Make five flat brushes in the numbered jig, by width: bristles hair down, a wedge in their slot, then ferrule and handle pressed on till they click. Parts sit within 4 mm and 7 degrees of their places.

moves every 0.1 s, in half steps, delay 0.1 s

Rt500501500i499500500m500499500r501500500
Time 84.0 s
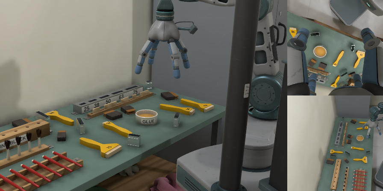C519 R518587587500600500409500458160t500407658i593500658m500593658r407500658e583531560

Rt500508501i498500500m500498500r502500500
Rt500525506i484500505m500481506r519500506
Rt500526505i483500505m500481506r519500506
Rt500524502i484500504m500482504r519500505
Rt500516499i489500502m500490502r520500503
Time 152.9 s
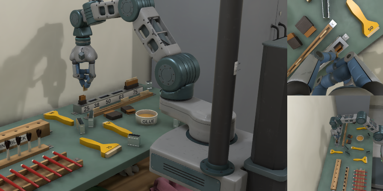C519 R442623646502600498426503567000t500490658i485500628m500508657r523500597e494540601

hold
hold
hold
hold
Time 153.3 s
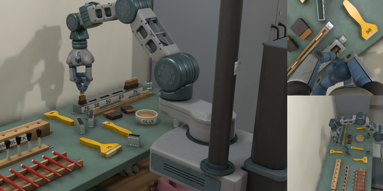C519 R440625645502600498426503567000t500490658i485500628m500508657r523500597e492541601

R499504501497500497500
R497506503494500494500
R497510503
R501510501
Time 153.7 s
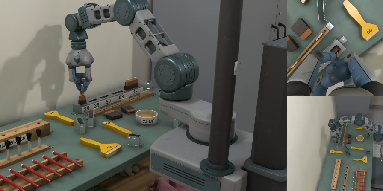C519 R440626645504600496426506567000t500490658i485500628m500508657r523500597e491543602

R503510500
R500510500
R499512501
R500510500
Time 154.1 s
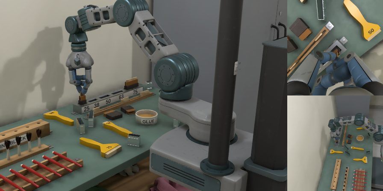C519 R440628645505600495426506567000t500490658i485500628m500508657r523500597e490544603

R500510500
R500510500
hold
hold
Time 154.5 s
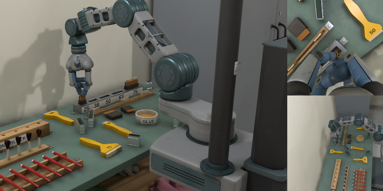C519 R440630645505600495426506567000t500490658i485500628m500508657r523500597e490545603

hold
Rt500489498m500508500
hold
Rt500489498
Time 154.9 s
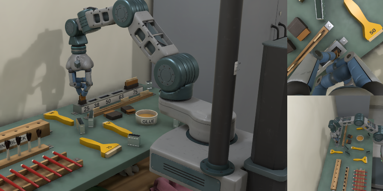C519 R440630645504600496426506567002t500488657i485500628m500509656r523500597e490545603

Rt500488499m500508500
Rt500483501m500508500
Rt500482502m500508500
Rm500508500
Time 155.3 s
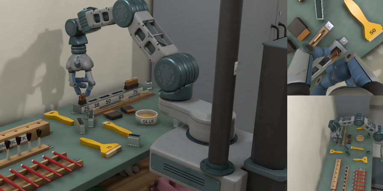C519 R440630645504600495426506567034t500467656i485500628m500520657r523500597e490545603

Rm500509500
Rm500510501
Rm500511501
Rm500510501
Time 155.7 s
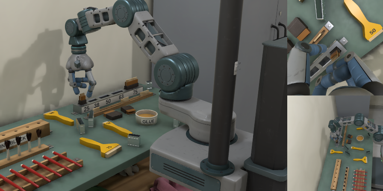C519 R440630645505600495426506567053t500459657i485500628m500531657r523500597e490545603

hold
R500496500
R503478500500496500500
R507460499497488500500
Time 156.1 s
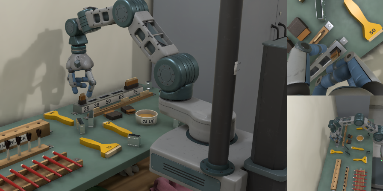C519 R440630645505600495426506566061t500459657i485500628m500539658r523500597e490544603

R521458493492468497500
R537468489486444494500
R547484485480428494500
R551494480476422496500
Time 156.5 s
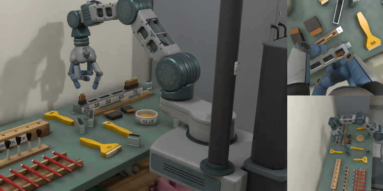C519 R446622643509599490409512540061t500459657i485500628m500539658r523500597e493542603

R554506480473420498500
R554514480472420500500
R554524480469420503500
R552534482467422504500
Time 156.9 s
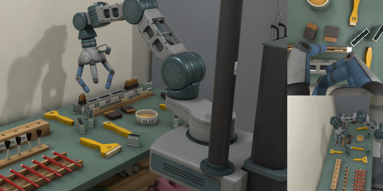C519 R457624639519596480403515480061t500459657i485500628m500539658r523500597e498542607

R548548483467430504500
R540558486472440506500
R527554490480462506500
R514542494490482504500
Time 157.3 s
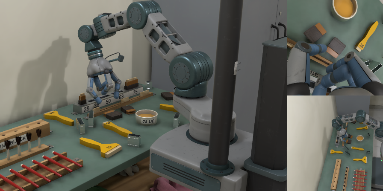C519 R466633635528592472422504438061t500459657i485500628m500539658r523500597e501548613

R504524499e506518511
Re503508506
R500500500500500500500
R499500499
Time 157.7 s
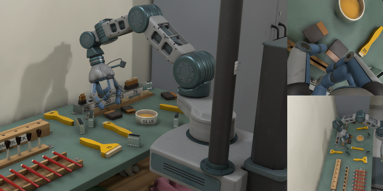C519 R468638635528591470427500431061t500459657i485500628m500539658r523500597e502551615

hold
hold
R500508500500502500500
R499516499
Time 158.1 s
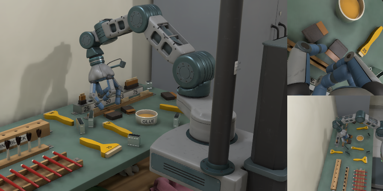C519 R468639635528591470427500431061t500459657i485500628m500539658r523500597e502551615

R500526500
R500530500
R500526500
R499518499
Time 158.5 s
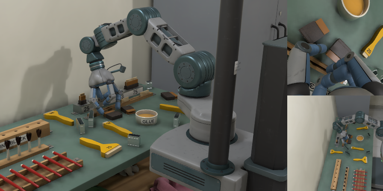C519 R468644634529591469427500432061t500459657i485500628m500539658r523500597e501554616

R500510500
hold
hold
hold
Rt500511501m500490500
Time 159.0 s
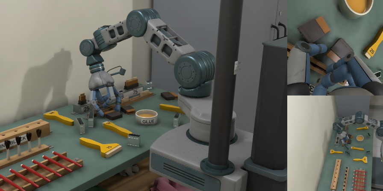C519 R468646635528591469427500432061t500459657i485500628m500539658r523500597e501555616

Rt500511501
Rt500509500
Rt500504499m500494499
Rt500506498m500491498
Rt500508497m500487497
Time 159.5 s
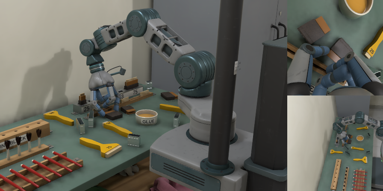C519 R468646635528591469427500432046t500467658i485500628m500532659r523500597e501555616

Rt500509496m500484495
Rt500510496m500483494
Rt500511495
hold
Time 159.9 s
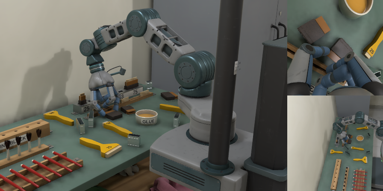C519 R468646635528591469427500432043t500469657i485500628m500531659r523500597e501555616

hold
R500478503501500501500
R501454507507500507500
R501440518521500524500
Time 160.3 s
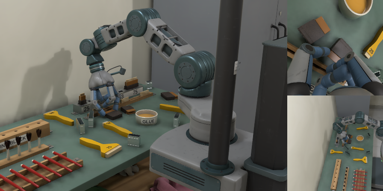C519 R468645635528591470427500432042t500470656i485500628m500531659r523500597e501554616

R500438531534498540500
R501444541545496554500
R498456547553496562500
R500464551559496565500
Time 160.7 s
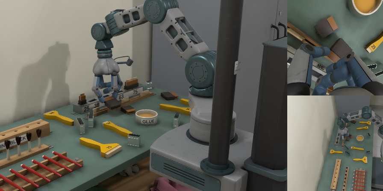C519 R467633642503600492429496430042t500470656i485500628m500531659r523500597e519540608

R500472554562496565500
R497482554560496564500
R494490554560496564500
R493498552556498560500e521526504
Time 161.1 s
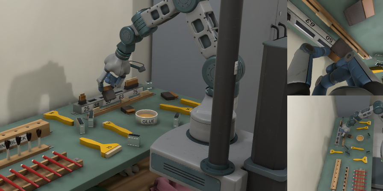C519 R466626654457584533433495426042t500470656i485500628m500531659r523500597e541530597

R493504547551498551500e496542521
R494510534538498538500e481544530
R493516524523500526500e477538528
R496512513510500513500e487528518
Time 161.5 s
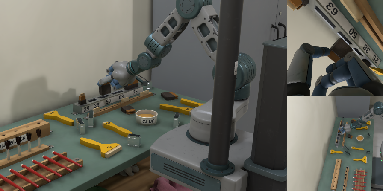C519 R464625664432547556436499423042t500470656i485500628m500531659r523500597e542537600

hold
hold
hold
hold
